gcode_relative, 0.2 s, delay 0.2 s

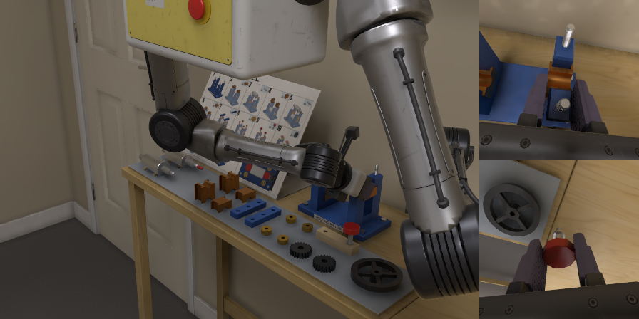R 273 -261 138, 0 1 -100, 50 -87 0, 34. L 382 -28 112, 84 -1 -55, -1 -100 -1, 29. Base. Camera -568 -680 668, 61 68 -40, 75 -67 1

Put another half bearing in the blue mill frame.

T1 G91 G1 X0.0 Y0.0 Z0.0 A0.0 B0.0 C0.0 S0.0
T2 G91 G1 X0.1 Y0.3 Z-16.3 A0.0 B0.0 C0.0 S0.0
